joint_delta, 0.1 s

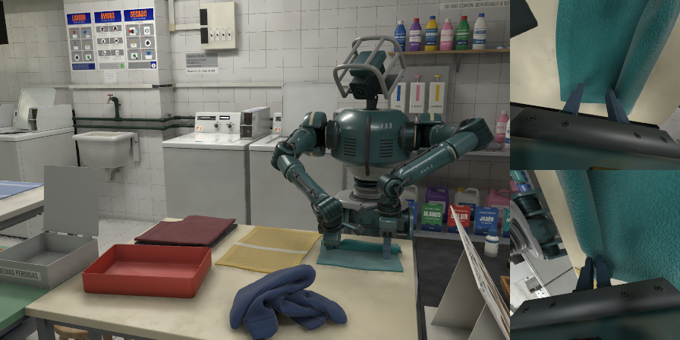R joints 84 8 -111 54 128 -101 -48, 429 -68 853, -68 1 -73, 73 0 -68, 7. L joints 102 20 -123 91 105 -62 -27, 472 91 854, -3 0 -100, -100 -2 3, 40. Torso joints 372. Base. Camera 1801 116 1397, -93 -31 -22, -31 95 -2

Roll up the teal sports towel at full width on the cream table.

R499500500499500500499497 L535515503551477504540500 B500500500
